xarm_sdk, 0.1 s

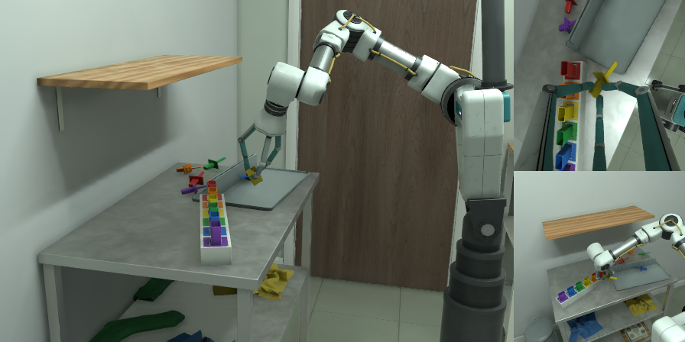R 616 33 138, 33 -30 -90, -91 15 -38, 19, tips 0 -18 199, 10 6 198, -16 10 200. Base. Camera 292 1532 567, 20 -94 -27, -98 -21 1
arm.set_servo_cartesian([615.7, 32.8, 137.6, -156.9, -13.1, -104.9])
arm.set_gripper_position(94)
arm.move_thumb(0.0, -18.3, 198.9)
arm.move_index(10.1, 5.9, 197.6)
arm.move_middle(-15.6, 9.7, 199.5)
base.move(0.0, 0.0, 0.0)

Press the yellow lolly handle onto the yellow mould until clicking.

arm.set_servo_cartesian([644.6, 71.5, 163.5, -154.5, 6.0, -109.6])
arm.set_gripper_position(19)
arm.move_thumb(0.0, -13.6, 197.7)
arm.move_index(9.8, 5.7, 197.8)
arm.move_middle(-10.6, 4.6, 197.5)
base.move(0.0, 0.2, 0.0)
